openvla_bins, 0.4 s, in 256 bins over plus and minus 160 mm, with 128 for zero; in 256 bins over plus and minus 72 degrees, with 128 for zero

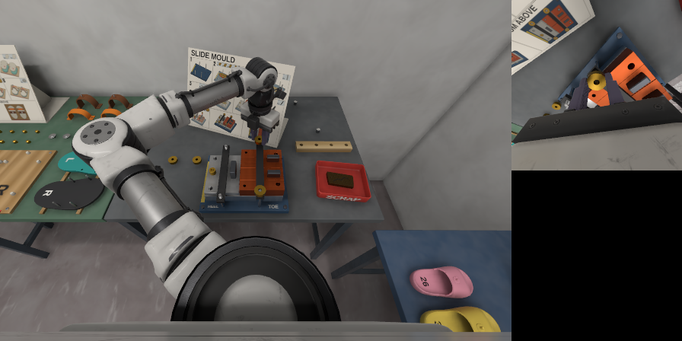R 12 -107 689, 0 58 82, 82 47 -33, 31. Base. Head 0 54. Camera 607, 0 -58 -81

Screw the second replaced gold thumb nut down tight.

128 128 128 128 129 129 99 128 128 128 128 128
